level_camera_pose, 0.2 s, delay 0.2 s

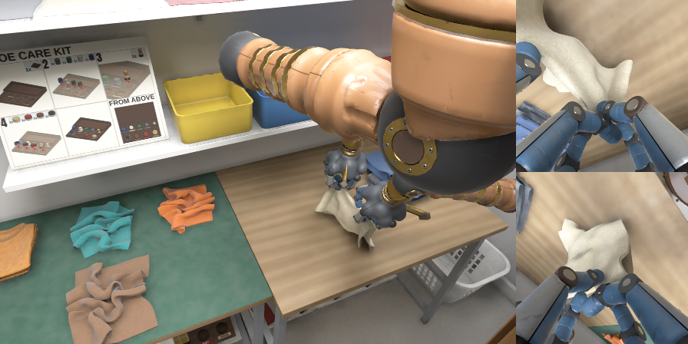R 347 768 711, -6 91 41, -92 10 -37, 1, tips 0 -9 177, -21 0 142, -2 12 177, -47 0 179. L 287 769 857, 2 98 17, -87 10 -48, 5, tips 0 3 174, -21 0 142, -3 -22 179, -47 0 179. Base. Camera 920, 0 64 77, 100 -1 0
R587692428494591541408510463001t500500500i500500500m500500500r500500500 L572692464502598517413510452005t500500500i500500500m500500500r500500500 B500500500

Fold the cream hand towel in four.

R578702424495591541408512462000t500516490i500500501m503485492 L563703461503598518413512452000t500494496m503514493
